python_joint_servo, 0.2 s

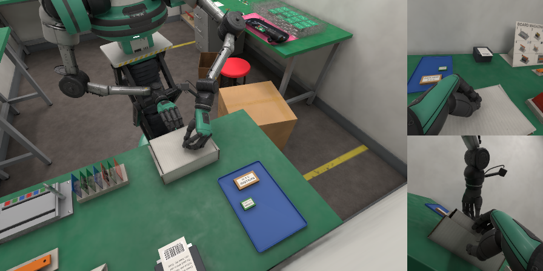R joints -2 22 -60 103 -83 -69 98, 385 -42 72, 76 -11 -64, 64 -7 77, 35, tips 15 22 125, 21 72 125, 4 72 126, -13 73 122, -27 74 109. L joints 55 29 -80 89 45 -30 75, 500 -78 110, -13 -66 -74, -99 14 4, 0, tips 13 -41 124, 22 -49 125, 4 -51 125, -13 -57 121, -26 -53 109. Torso joints 353. Base. Camera 903 -268 692, -53 35 -77, 58 81 -3
right.servo_j([-0.041, 0.387, -1.056, 1.792, -1.455, -1.203, 1.702])
right.gripper.move(0.035)
right.move_thumb(0.015, 0.022, 0.125)
right.move_index(0.021, 0.072, 0.125)
right.move_middle(0.004, 0.072, 0.126)
right.move_ring(-0.013, 0.073, 0.122)
right.move_little(-0.027, 0.074, 0.109)
left.servo_j([0.954, 0.514, -1.393, 1.550, 0.788, -0.520, 1.301])
left.gripper.move(0.000)
left.move_thumb(0.013, -0.041, 0.124)
left.move_index(0.022, -0.049, 0.125)
left.move_middle(0.004, -0.051, 0.125)
left.move_ring(-0.013, -0.057, 0.121)
left.move_little(-0.026, -0.053, 0.109)
torso.move(0.353)
base.move(0.000, 0.000, 0.000)

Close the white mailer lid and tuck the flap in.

right.servo_j([-0.065, 0.392, -1.069, 1.809, -1.475, -1.222, 1.700])
right.gripper.move(0.036)
right.move_index(0.021, 0.074, 0.126)
left.servo_j([0.929, 0.510, -1.392, 1.546, 0.769, -0.522, 1.318])
left.move_thumb(0.014, -0.044, 0.123)
left.move_index(0.022, -0.051, 0.125)
left.move_middle(0.004, -0.050, 0.124)
left.move_ring(-0.013, -0.056, 0.121)
left.move_little(-0.027, -0.053, 0.109)
